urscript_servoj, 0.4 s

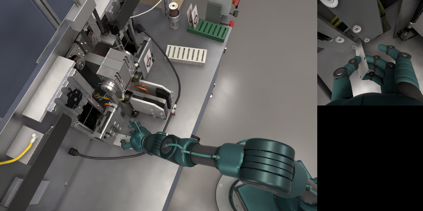R joints -51 35 102 6 -1 122, 514 549 50, 52 48 -71, 38 -87 -31, 9, tips 0 -33 147, 35 27 147, 12 -6 134, -12 -5 136, -35 -18 120. Camera 228 425 1035, 35 -4 -94, -37 -92 -10
servoj([-0.8819, 0.6024, 1.7823, 0.0982, -0.0204, 2.1263])
rq_move(236)
set_thumb([0.000, -0.033, 0.147])
set_index([0.035, 0.027, 0.147])
set_middle([0.012, -0.006, 0.134])
set_ring([-0.012, -0.005, 0.136])
set_little([-0.035, -0.018, 0.120])

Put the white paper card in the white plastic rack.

servoj([-0.8863, 0.5738, 1.8033, 0.1052, -0.0013, 2.1230])
rq_move(255)
set_thumb([0.000, -0.028, 0.146])
set_middle([0.012, -0.009, 0.132])
set_little([-0.035, -0.019, 0.119])
